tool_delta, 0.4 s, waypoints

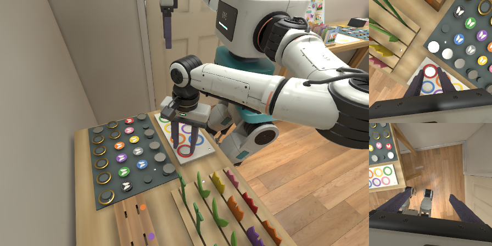R -70 255 836, 0 100 0, -14 0 99, 128. L 9 441 382, 0 100 0, -94 0 33, 45. Base. Camera 1285, 1 67 75, 100 -2 0

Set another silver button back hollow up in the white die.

R500500500 L567519490500500491500 B500500500
